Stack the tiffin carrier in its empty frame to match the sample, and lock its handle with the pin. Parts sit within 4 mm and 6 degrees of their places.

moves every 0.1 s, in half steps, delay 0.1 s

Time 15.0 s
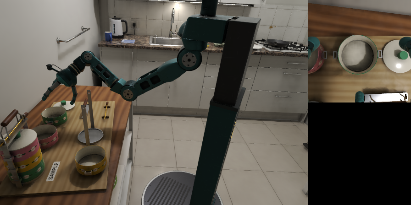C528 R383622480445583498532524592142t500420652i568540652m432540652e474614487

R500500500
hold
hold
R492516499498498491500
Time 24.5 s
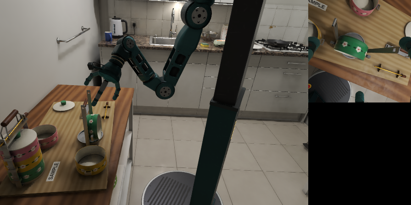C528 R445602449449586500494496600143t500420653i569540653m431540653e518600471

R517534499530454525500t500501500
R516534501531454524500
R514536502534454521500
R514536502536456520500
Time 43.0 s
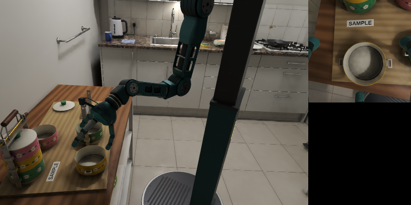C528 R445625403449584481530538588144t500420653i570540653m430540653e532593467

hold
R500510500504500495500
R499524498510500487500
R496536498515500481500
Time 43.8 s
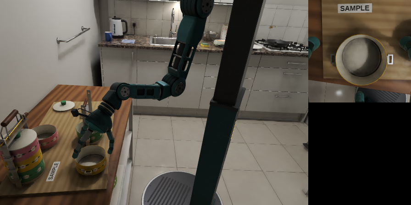C528 R445635403465593492535520592144t500420653i570540653m430540653e525591462

R501538502
R500534500
R502534499
R500532500
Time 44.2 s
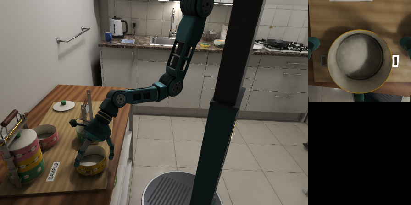C528 R445644403470595495536516592144t500420653i570540653m430540653e522590460

R500528500
R500516500
hold
hold
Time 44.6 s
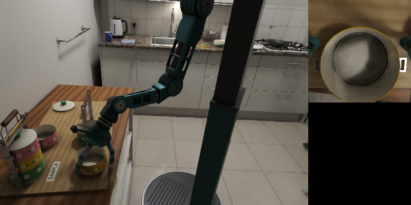C528 R445650403469595495536516592144t500420653i570540653m430540653e522590460

Rt500503500i499499500m501499500
Rt500509500i494496500m506497500
Rt500512500i491495500m509495500
Ri491495499m509495499
Rt500506499i491495499m508495499
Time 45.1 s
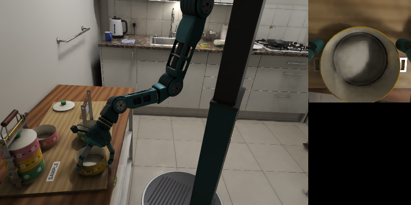C528 R445650403469595495536516592126t500430653i562536653m437536653e522590460

Rt500504500i492495500m508495500
Rt500494500i499500500m501499500
Rt500500502i492495502m509495502
Rt500508502i483490501m517490501
Rt500515502i477487501m523487501
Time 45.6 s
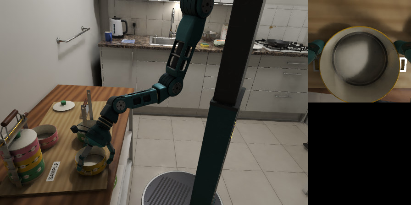C528 R445650403470595495536516592121t500429653i558534652m441534652e522590460

Ri478488500
hold
hold
R500480500
R500456500
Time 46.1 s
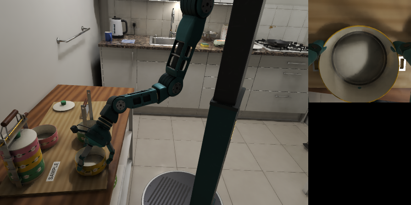C528 R445650403470595495536516592117t500431654i557533653m443533653e522590460

R502434503500500503500
R509418508498500507500m517490500
R522410518494498515500
R533412530490498523500
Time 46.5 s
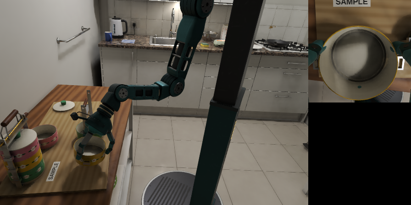C528 R446634404466594494535519592115t500430654i556532653m445532653e524591461

R541414537488498527500
R542416541486498528500
R536418543488498527500
R528416549490498520500i480487500
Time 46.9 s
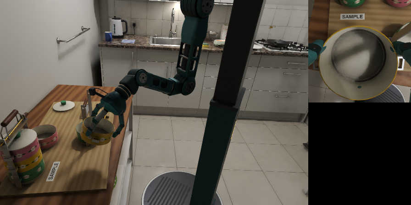C528 R455615412448584485528533590115t500430654i556532653m445532653e538594472

R514418555496500508500i481487500
R499424561501502494500i481487500m517489500
R479432567505504484500i481487500m517489500
R464442574510504474500i481486500m517489500
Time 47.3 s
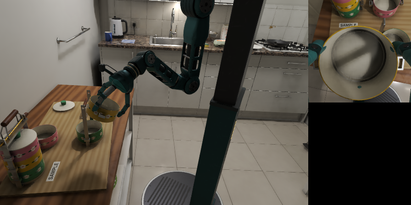C528 R457598424446582483527537589115t500430654i556532653m445532653e544594475

R453458580514502469500i481486500m517489500
R448472583515502468500i481486500m517489500
R452486578514502472500i481486500m517489500
R459498567512502476500i481486500m517489500
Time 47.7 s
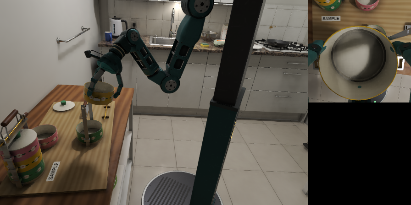C528 R448591442464593491534521591115t500430654i556532653m445532653e520591470

R472510545508500484500i481485500m517489500
R484516522504500492500i482485500m517489500
R495512506503500498500i482485500m516489500
Ri482485500m516489500
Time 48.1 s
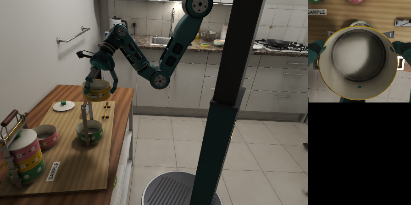C528 R443593450475597496536514592115t500430654i556532653m445532653e510588472

Ri482485500m516489500
Ri482485500m516489500
R497500502i482484500m516488500
R480504500i482484500m516488500
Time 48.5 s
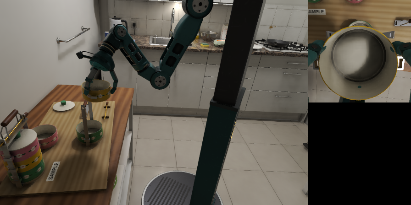C528 R443594450475597496536513592115t500430654i556532653m445532653e510588472

R462508497500500497500i482484500m516488500
R451512495501500494500i482484500m516488500
R448516495501500494500t501514501i482484500m516488500
R462520497t501514501i483484500m516488500
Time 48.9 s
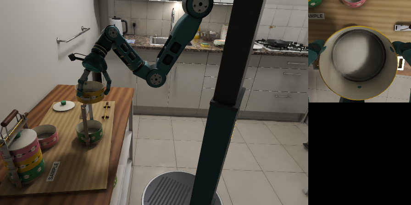C528 R435596449478597497537512592115t500430654i556532653m445532653e505585472

R482522499t501514501i483483499m516488499
R497522500t501514501i483483499m516488499
R503518500t501514501i483483499m516488499
R503516500t501515501i483483499m515488500
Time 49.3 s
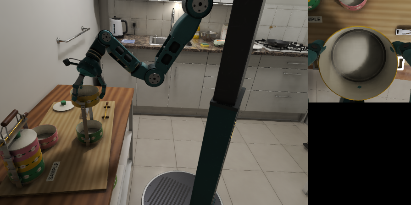C528 R431601449478598497537511592115t500430653i556532653m445532653e503585471

R500512500t501515501i483483499m515488500
R500508500t501515501i483483499m515488500
R500502500t501515501i483483499m515488500
Rt501515501i483483499m515488500
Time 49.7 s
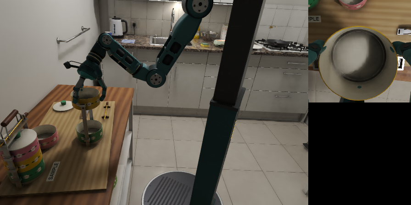C528 R431604449478598497537511592115t500431653i556532653m445532653e505585471

Rt501515501i483483499m515488500
R500502500t501515501i483483499m515488500
R500518500t501515502i483482500m515488500
R501538502t501515502i483482500m514488500
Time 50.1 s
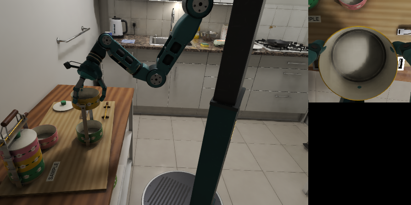C528 R431604449478597497537511592115t500431653i556532653m445532653e505585471

R501554502t501515501i483482499m514488500
R500564500t501515501i483482500m514488500
R502568499t501516501i483482500m514488500
R502568499t501515501i483482499m514488500
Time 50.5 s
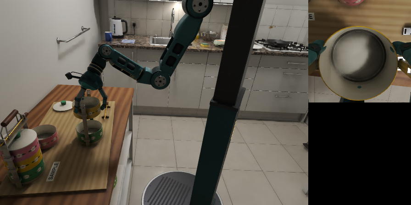C528 R431617449478598497537511592115t500431653i556532653m445532653e510588472

R500564500t501515501i483482499m514489500
R501558502t501515501i483482499m514489500
R501544502500500500500t501515501i483482499m514489500
R500532500t501515502i483482500m513489501
